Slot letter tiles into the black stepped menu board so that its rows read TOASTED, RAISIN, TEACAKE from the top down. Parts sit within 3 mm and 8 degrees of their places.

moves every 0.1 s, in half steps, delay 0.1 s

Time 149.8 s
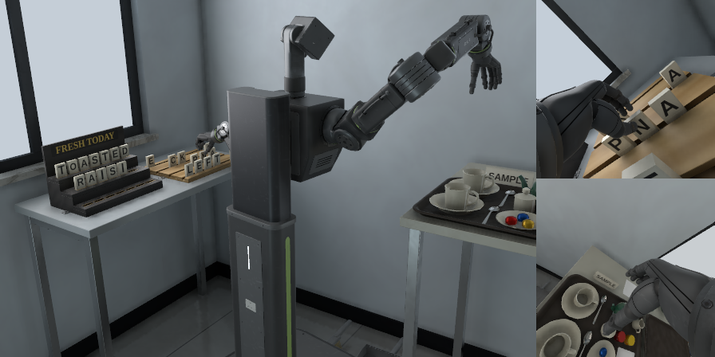C519 R651576659500600500570500571081t513490603i518589604m503590605r489590602l476588586e587556591 L425667838462588527572547448016t512476604i520447605m505448605r492466556l482467550e486672751

Lt500496500i500504500m500504500
L500510498t500501500i500505500m500502500
Lt501498499i500501499
Lt501491497i499503498m500504498r500500498l500500499
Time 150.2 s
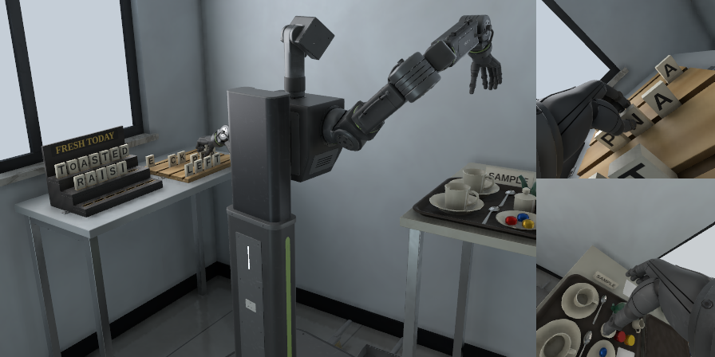C519 R651576659500600500570500571081t513490603i518589604m503590605r489590602l476588586e587556591 L425671838462588528572547448009t512473605i520451606m505451606r492466556l482467550e487673750

L498500500t502484495i498504498m500506497l500500498
L498488500t502484495i498506498m500507497r500500497l501500498
L498470500i499507498m500508496l501500498
L498438498r500500498l501500498
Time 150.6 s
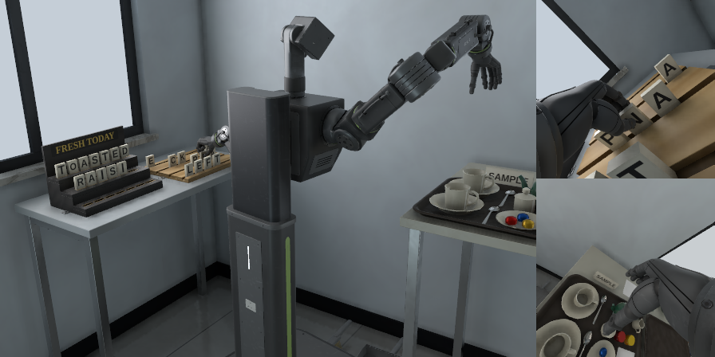C519 R651576659500600500570500571081t513490603i518589604m503590605r489590602l476588586e587556591 L425671838462588527572547448007t512471604i519451605m505452605r492466554l482467549e487673750

L494410496m499508496r500500498
L481398481t501485495r500500498l500500498
L463404461e497480538
L440430434r500500498l500500498e509486528
